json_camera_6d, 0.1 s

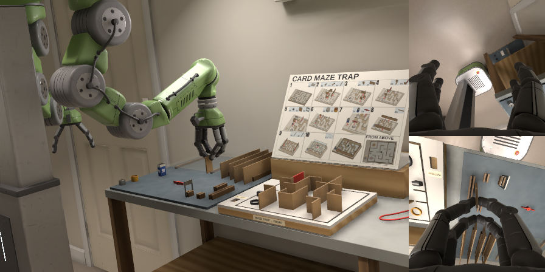R 25 59 1465, 10 98 18, -86 -1 52, 0, tips 19 -6 146, 18 7 146, -18 4 145, -18 -5 145. L -521 42 1872, 10 98 18, 97 -14 21, 126, tips 18 74 147, 18 -74 147, -18 -74 147, -18 74 147. Base. Camera 462, -10 -98 -18
{"right": {"position": [0.025, 0.059, 1.465], "rotation": [-0.509, 0.209, -0.835, -0.855, -0.010, 0.518], "gripper": 0.000, "thumb": [0.019, -0.006, 0.146], "index": [0.018, 0.007, 0.146], "middle": [-0.018, 0.004, 0.145], "ring": [-0.018, -0.005, 0.145]}, "left": {"position": [-0.521, 0.042, 1.872], "rotation": [-0.233, -0.152, 0.961, 0.967, -0.139, 0.212], "gripper": 0.126, "thumb": [0.018, 0.074, 0.147], "index": [0.018, -0.074, 0.147], "middle": [-0.018, -0.074, 0.147], "ring": [-0.018, 0.074, 0.147]}, "base": [0.000, 0.000, 0.000]}

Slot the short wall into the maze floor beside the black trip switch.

{"right": {"position": [0.074, 0.051, 1.460], "rotation": [-0.133, 0.189, -0.973, -0.986, 0.074, 0.149], "gripper": 0.000, "thumb": [0.019, 0.024, 0.126], "index": [0.018, -0.035, 0.114], "middle": [-0.018, -0.034, 0.115], "ring": [-0.018, 0.033, 0.116]}, "left": {"position": [-0.521, 0.042, 1.872], "rotation": [-0.232, -0.153, 0.961, 0.967, -0.138, 0.212], "gripper": 0.126, "thumb": [0.018, 0.074, 0.147], "index": [0.018, -0.074, 0.147], "middle": [-0.018, -0.074, 0.147], "ring": [-0.018, 0.074, 0.147]}, "base": [0.000, 0.000, 0.000]}
